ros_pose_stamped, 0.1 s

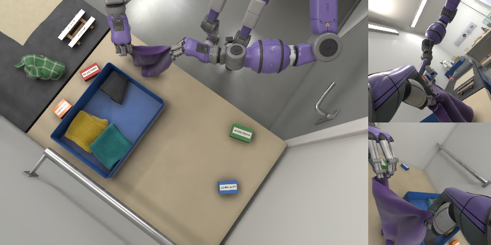R 556 -231 218, 16 4 -99, 80 59 15, 1, tips 15 44 121, 21 60 125, 3 59 125, -12 54 122. L 490 -75 210, 35 -65 -68, -8 70 -71, 0, tips 16 -41 125, 22 -52 126, 3 -50 125, -12 -43 120. Base. Camera 844 153 1302, -13 -7 -99, -47 88 0
right_pose: {position: {x: 0.5560, y: -0.2314, z: 0.2180}, orientation: {x: 0.452, y: 0.889, z: 0.054, w: 0.060}}
right_gripper: {position: 0.0008}
right_thumb: {thumb_x: 0.0148, thumb_y: 0.0438, thumb_z: 0.1212}
right_index: {index_x: 0.0206, index_y: 0.0599, index_z: 0.1250}
right_middle: {middle_x: 0.0030, middle_y: 0.0593, middle_z: 0.1249}
right_ring: {ring_x: -0.0124, ring_y: 0.0537, ring_z: 0.1219}
left_pose: {position: {x: 0.4904, y: -0.0753, z: 0.2104}, orientation: {x: -0.104, y: 0.910, z: -0.372, w: 0.150}}
left_gripper: {position: 0.0000}
left_thumb: {thumb_x: 0.0162, thumb_y: -0.0412, thumb_z: 0.1253}
left_index: {index_x: 0.0224, index_y: -0.0520, index_z: 0.1262}
left_middle: {middle_x: 0.0028, middle_y: -0.0502, middle_z: 0.1246}
left_ring: {ring_x: -0.0115, ring_y: -0.0432, ring_z: 0.1200}
base: {forward: 0.0000, left: 0.0000, turn_left: 0.000}

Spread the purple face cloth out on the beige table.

right_pose: {position: {x: 0.5560, y: -0.2317, z: 0.2182}, orientation: {x: 0.452, y: 0.888, z: 0.054, w: 0.060}}
right_gripper: {position: 0.0000}
right_thumb: {thumb_x: 0.0182, thumb_y: 0.0645, thumb_z: 0.1111}
right_index: {index_x: 0.0199, index_y: 0.0428, index_z: 0.1180}
right_middle: {middle_x: 0.0040, middle_y: 0.0502, middle_z: 0.1207}
right_ring: {ring_x: -0.0124, ring_y: 0.0536, ring_z: 0.1219}
left_pose: {position: {x: 0.4904, y: -0.0752, z: 0.2105}, orientation: {x: -0.104, y: 0.910, z: -0.372, w: 0.150}}
left_thumb: {thumb_x: 0.0193, thumb_y: -0.0749, thumb_z: 0.1085}
left_index: {index_x: 0.0185, index_y: -0.0300, index_z: 0.1158}
left_middle: {middle_x: 0.0044, middle_y: -0.0423, middle_z: 0.1204}
left_ring: {ring_x: -0.0115, ring_y: -0.0431, ring_z: 0.1199}
